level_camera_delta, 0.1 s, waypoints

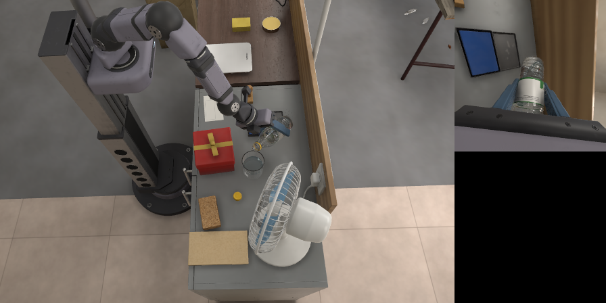R 125 1067 600, 62 78 5, 76 -59 -27, 58. Camera 1162, -5 89 44, 100 6 0

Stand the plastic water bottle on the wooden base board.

R467462444467500514495
